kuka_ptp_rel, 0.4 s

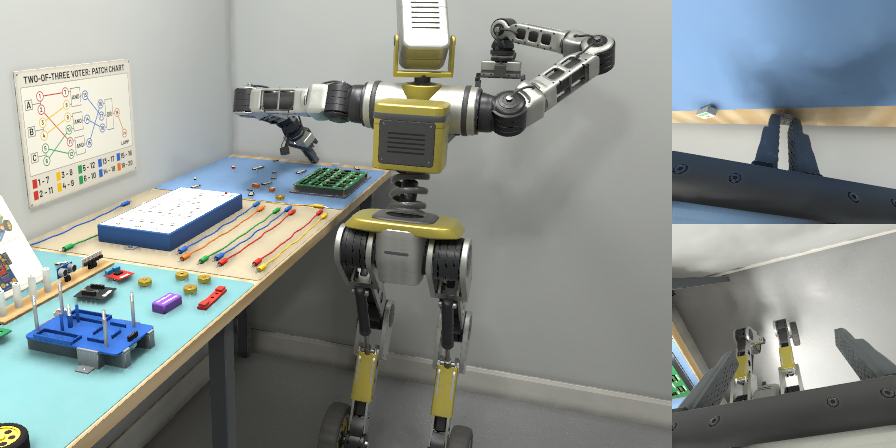R joints 131 45 -100 111 -57 99 -114, 354 -171 266, 0 -1 -100, 0 -100 1, 110. L joints 64 83 -80 87 -68 39 -39, 498 452 17, 57 -30 -77, 48 88 0, 11. Torso joints 329. Base. Camera -1748 -331 536, 91 28 -30, 30 -95 2

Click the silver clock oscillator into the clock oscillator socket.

R: PTP_REL {A1 0.03, A2 0.07, A3 0.01, A4 0.07, A5 0.01, A6 0.00, A7 0.01}
L: PTP_REL {A1 1.28, A2 0.95, A3 1.12, A4 0.95, A5 -0.53, A6 2.38, A7 0.78}
L: GRIP(0.0)
